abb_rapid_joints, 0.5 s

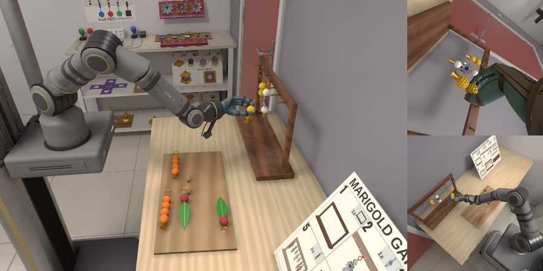R joints 31 48 28 101 -49 -49 -61, 668 16 208, 96 -15 -23, 21 95 24, 21, tips 12 22 104, 18 56 105, 4 55 105. Torso joints 587. Base. Camera 449 -884 703, 6 84 -55, 100 -8 -2
MoveAbsJ [31.3,48.2,27.8,100.9,-48.6,-49.4,-61.3], vmax, fine, tool0;
g_MoveTo 20.7;
Set_thumb [12.3,22.3,104.2];
Set_index [18.1,55.8,105.4];
Set_middle [3.8,55.4,104.8];
Set_torso [587.2];
Set_base [0.0,0.0,0.0];

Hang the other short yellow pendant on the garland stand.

MoveAbsJ [25.0,54.2,25.2,87.0,-61.3,-51.7,-64.8], vmax, fine, tool0;
g_MoveTo 6.2;
Set_thumb [13.8,35.7,100.6];
Set_index [17.4,46.5,103.0];
Set_middle [3.3,50.9,103.4];
